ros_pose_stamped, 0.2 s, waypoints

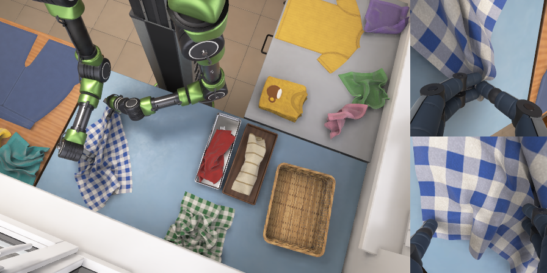R 476 -231 24, 0 0 -100, 24 97 0, 115, tips 0 -66 147, 12 66 148, -12 67 148. L 231 -179 48, 0 -47 -88, -14 -88 46, 0, tips 0 6 142, 12 -5 144, -12 -5 144. Base. Camera 485 386 1268, -22 -7 -97, -35 94 1
right_pose: {position: {x: 0.4765, y: -0.2306, z: 0.0236}, orientation: {x: -0.123, y: -0.992, z: 0.002, w: 0.000}}
right_gripper: {position: 0.1150}
right_thumb: {thumb_x: 0.0000, thumb_y: -0.0659, thumb_z: 0.1470}
right_index: {index_x: 0.0115, index_y: 0.0659, index_z: 0.1477}
right_middle: {middle_x: -0.0115, middle_y: 0.0666, middle_z: 0.1476}
left_pose: {position: {x: 0.2313, y: -0.1785, z: 0.0477}, orientation: {x: 0.968, y: -0.067, z: 0.014, w: 0.241}}
left_gripper: {position: 0.0000}
left_thumb: {thumb_x: 0.0000, thumb_y: 0.0057, thumb_z: 0.1422}
left_index: {index_x: 0.0115, index_y: -0.0046, index_z: 0.1444}
left_middle: {middle_x: -0.0115, middle_y: -0.0051, middle_z: 0.1442}
base: {forward: 0.0000, left: 0.0000, turn_left: 0.000}

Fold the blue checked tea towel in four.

right_pose: {position: {x: 0.4754, y: -0.2315, z: 0.0459}, orientation: {x: -0.123, y: -0.992, z: 0.002, w: 0.000}}
right_gripper: {position: 0.1182}
right_thumb: {thumb_x: 0.0000, thumb_y: -0.0674, thumb_z: 0.1466}
right_index: {index_x: 0.0115, index_y: 0.0679, index_z: 0.1467}
right_middle: {middle_x: -0.0115, middle_y: 0.0686, middle_z: 0.1466}
left_pose: {position: {x: 0.2308, y: -0.1782, z: 0.0478}, orientation: {x: 0.968, y: -0.067, z: 0.015, w: 0.241}}
left_thumb: {thumb_x: 0.0000, thumb_y: -0.0076, thumb_z: 0.1352}
left_index: {index_x: 0.0115, index_y: 0.0069, index_z: 0.1388}
left_middle: {middle_x: -0.0115, middle_y: 0.0052, middle_z: 0.1394}
